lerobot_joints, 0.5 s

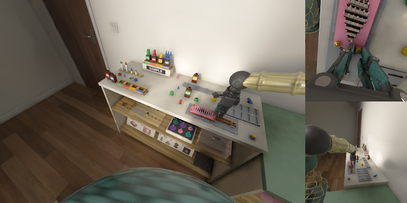R joints 128 55 41 118 -79 -66 -19, 642 -312 48, 1 0 -100, 94 -34 0, 21. Torso joints 592. Base. Head 10 45. Camera 130 13 593, 69 12 -71, 17 -99 0
{"j1.pos": 128.1, "j2.pos": 55.5, "j3.pos": 41.0, "j4.pos": 118.2, "j5.pos": -78.5, "j6.pos": -66.4, "j7.pos": -18.7, "grip.pos": 19, "t1.pos": 592.4, "forward.pos": 0.0, "left.pos": 0.0, "turn_left.pos": 0.0, "pan.pos": 9.6, "tilt.pos": 45.3}

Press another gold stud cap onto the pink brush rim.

{"j1.pos": 129.0, "j2.pos": 55.3, "j3.pos": 41.2, "j4.pos": 118.1, "j5.pos": -77.6, "j6.pos": -67.1, "j7.pos": -19.0, "grip.pos": 0, "t1.pos": 592.5, "forward.pos": -0.1, "left.pos": 0.0, "turn_left.pos": 0.0, "pan.pos": 9.6, "tilt.pos": 45.3}
